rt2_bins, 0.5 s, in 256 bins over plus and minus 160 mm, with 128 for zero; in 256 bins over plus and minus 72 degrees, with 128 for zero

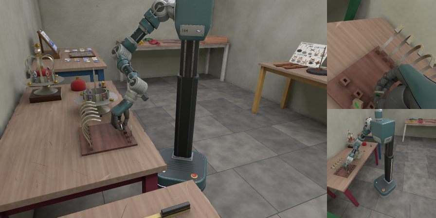R 500 -267 787, 1 -1 -100, 71 -71 1, 7, tips 15 35 124, 24 58 125, 7 57 125, -10 40 66, -21 39 60. Base. Camera 1393 114 1308, -90 -17 -40, -20 98 3

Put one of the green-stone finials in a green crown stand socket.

0 128 128 128 128 128 128 255 128 134 126 127 125 128 127 125 127 128 128 127 128 128 128 128 128 128
